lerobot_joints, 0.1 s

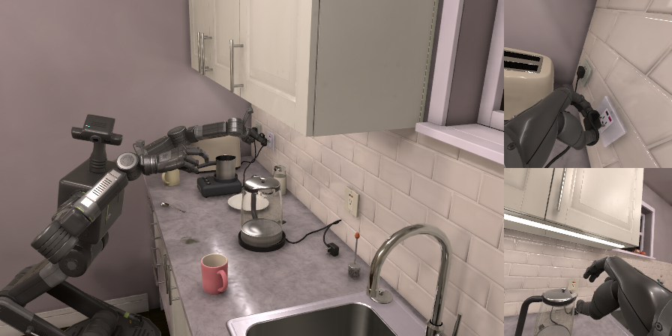R joints 135 73 -80 120 -123 49 -99, 527 -249 323, 74 46 -49, 64 -24 73, 44, tips 15 17 124, 24 76 125, 6 77 125, -10 41 65, -22 39 60. L joints 126 46 -99 67 41 -94 144, 684 520 187, 76 30 -57, 40 -92 4, 30, tips 13 -23 124, 23 -67 126, 7 -68 126, -10 -43 56, -22 -42 51. Torso joints 157. Base. Camera 806 -1613 800, -8 94 -33, 100 8 0
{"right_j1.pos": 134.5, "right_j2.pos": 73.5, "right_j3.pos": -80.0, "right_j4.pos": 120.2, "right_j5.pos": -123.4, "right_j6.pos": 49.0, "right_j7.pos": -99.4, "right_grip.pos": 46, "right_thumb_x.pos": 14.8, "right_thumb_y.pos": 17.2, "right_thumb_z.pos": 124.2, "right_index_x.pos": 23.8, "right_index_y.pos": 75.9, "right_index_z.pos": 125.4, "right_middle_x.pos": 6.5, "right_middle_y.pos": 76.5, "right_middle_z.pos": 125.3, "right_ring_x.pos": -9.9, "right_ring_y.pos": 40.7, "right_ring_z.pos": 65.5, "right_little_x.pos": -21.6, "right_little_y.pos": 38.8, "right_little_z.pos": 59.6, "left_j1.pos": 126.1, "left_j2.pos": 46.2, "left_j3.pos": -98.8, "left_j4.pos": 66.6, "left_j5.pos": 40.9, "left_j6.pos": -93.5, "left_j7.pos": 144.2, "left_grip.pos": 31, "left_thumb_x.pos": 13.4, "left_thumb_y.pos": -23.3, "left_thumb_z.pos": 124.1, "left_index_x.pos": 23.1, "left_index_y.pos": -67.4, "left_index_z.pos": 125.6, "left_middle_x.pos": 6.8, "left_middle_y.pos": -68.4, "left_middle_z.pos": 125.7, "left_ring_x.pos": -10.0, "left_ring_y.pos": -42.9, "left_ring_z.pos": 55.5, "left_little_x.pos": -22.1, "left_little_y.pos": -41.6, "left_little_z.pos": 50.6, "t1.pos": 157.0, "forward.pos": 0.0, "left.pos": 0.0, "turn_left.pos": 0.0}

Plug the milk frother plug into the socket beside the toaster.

{"right_j1.pos": 134.5, "right_j2.pos": 73.5, "right_j3.pos": -80.0, "right_j4.pos": 120.2, "right_j5.pos": -123.4, "right_j6.pos": 49.0, "right_j7.pos": -99.3, "right_grip.pos": 46, "right_thumb_x.pos": 14.7, "right_thumb_y.pos": 17.3, "right_thumb_z.pos": 124.2, "right_index_x.pos": 24.0, "right_index_y.pos": 76.3, "right_index_z.pos": 125.5, "right_middle_x.pos": 6.4, "right_middle_y.pos": 76.6, "right_middle_z.pos": 125.2, "right_ring_x.pos": -10.0, "right_ring_y.pos": 40.8, "right_ring_z.pos": 65.1, "right_little_x.pos": -21.2, "right_little_y.pos": 39.3, "right_little_z.pos": 59.2, "left_j1.pos": 125.4, "left_j2.pos": 44.9, "left_j3.pos": -98.6, "left_j4.pos": 63.5, "left_j5.pos": 40.4, "left_j6.pos": -91.8, "left_j7.pos": 143.5, "left_grip.pos": 16, "left_thumb_x.pos": 19.2, "left_thumb_y.pos": -60.7, "left_thumb_z.pos": 110.0, "left_index_x.pos": 20.7, "left_index_y.pos": -46.6, "left_index_z.pos": 118.6, "left_middle_x.pos": 5.5, "left_middle_y.pos": -47.7, "left_middle_z.pos": 117.3, "left_ring_x.pos": -10.1, "left_ring_y.pos": -43.1, "left_ring_z.pos": 55.2, "left_little_x.pos": -21.7, "left_little_y.pos": -41.6, "left_little_z.pos": 50.7, "t1.pos": 157.0, "forward.pos": 0.0, "left.pos": 0.1, "turn_left.pos": 0.0}
